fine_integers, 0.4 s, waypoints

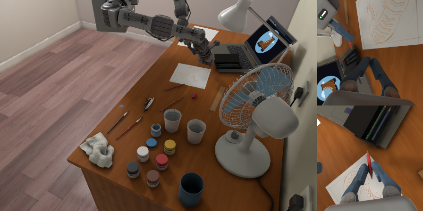R 528 -131 69, 37 40 -84, 76 -65 3, 7. L 457 -32 78, 48 -50 -72, -51 51 -69, 0. Base. Camera 335 -1237 749, -6 73 -68, 100 9 1
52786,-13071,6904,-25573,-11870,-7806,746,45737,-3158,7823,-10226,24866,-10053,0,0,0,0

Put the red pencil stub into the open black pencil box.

59840,-8459,7280,-28508,-3386,-11213,827,41535,2944,10691,-12490,24157,-8401,4000,-2,2,0
